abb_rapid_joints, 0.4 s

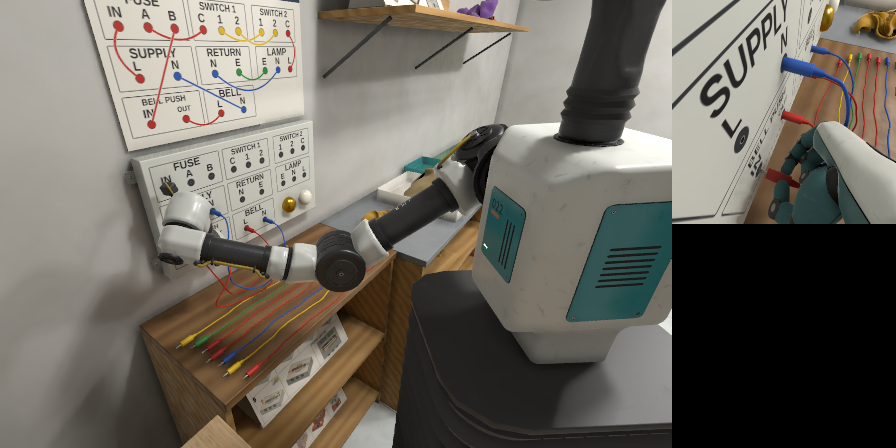R joints 51 -3 57 -36 -100 135, 634 -320 937, 54 -12 -84, -59 -76 -27, 1, tips 18 34 106, 19 56 109, 6 45 63, -10 43 56, -22 42 51. Torso joints 339. Base. Camera 320 383 1404, -4 -88 -47, -100 4 0
MoveAbsJ [51.4,-2.9,57.1,-36.1,-100.2,135.4], vmax, fine, tool0;
g_MoveTo 0.9;
Set_thumb [18.2,34.4,106.0];
Set_index [18.5,55.9,108.5];
Set_middle [6.4,44.6,62.7];
Set_ring [-9.9,43.0,56.2];
Set_little [-21.9,42.3,51.0];
Set_torso [338.6];
Set_base [0.0,0.0,0.0];

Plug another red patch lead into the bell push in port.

MoveAbsJ [52.0,-2.6,55.8,-35.7,-99.5,135.7], vmax, fine, tool0;
g_MoveTo 0.0;
Set_thumb [19.9,50.4,97.0];
Set_index [22.7,39.1,96.7];
Set_middle [6.4,44.6,63.6];
Set_ring [-9.9,43.0,57.1];
Set_little [-21.9,41.3,52.0];
Set_base [0.1,0.0,0.0];
